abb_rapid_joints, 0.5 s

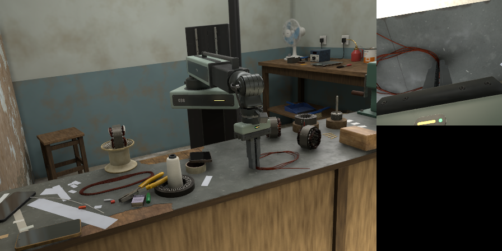R joints -34 182 0 -89 -16, 636 398 13, 2 2 -100, 77 -64 0, 6. Torso joints 519. Camera 1645 630 454, -88 -39 -28, -38 92 -9
MoveAbsJ [-34.1,182.0,0.2,-88.6,-16.1], vmax, fine, tool0;
g_MoveTo 5.6;
Set_torso [519.3];

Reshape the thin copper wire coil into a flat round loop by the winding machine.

MoveAbsJ [-38.4,199.3,0.4,-88.2,-25.6], vmax, fine, tool0;
g_MoveTo 7.5;
